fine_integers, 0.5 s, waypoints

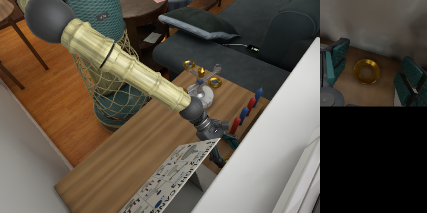R 1043 1 72, 79 13 -60, 17 -99 0, 83. Base. Camera 1131 -318 752, -51 32 -80, 62 78 -9
104310,131,7198,-27399,-2374,-13618,8256,0,0,0

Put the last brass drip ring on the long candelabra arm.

105971,630,3313,-27410,-2377,-13589,6981,8,0,0
